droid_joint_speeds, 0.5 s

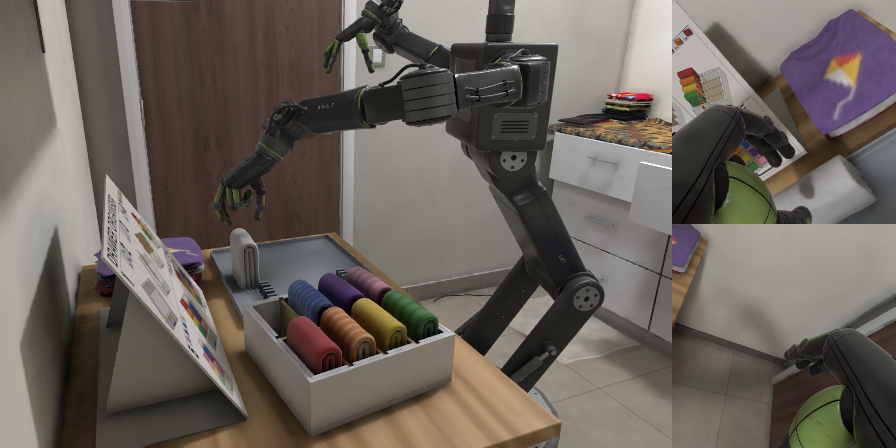R joints 119 56 -74 130 -87 100 -107, 364 -188 425, 0 0 -100, 100 0 0, 96, tips 15 -12 123, 21 106 124, 4 106 125, -13 107 122, -28 104 102. L joints 88 42 -100 83 54 -62 72, 626 265 150, 0 -1 -100, -95 -32 0, 44, tips 15 -17 124, 24 -76 125, 6 -77 125, -10 -40 66, -21 -39 60. Torso joints 460. Base. Camera 506 1311 488, -7 -94 -32, -100 7 0

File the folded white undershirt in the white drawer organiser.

[0.00, 0.00, 0.00, 0.00, 0.00, 0.00, 0.00, 0.00, 0.000, 0.000, 0.000, 0.000, 0.000, 0.000, 0.000, 0.000, 0.000, 0.000, 0.000, 0.000, 0.000, 0.000, 0.000, -0.08, -0.02, -0.01, -0.04, -0.06, 0.06, 0.03, 0.48, 0.000, 0.005, 0.000, 0.000, -0.006, 0.000, 0.000, -0.005, 0.000, 0.000, 0.000, 0.000, 0.000, 0.000, 0.000, 0.000, 0.000, 0.000, 0.000]
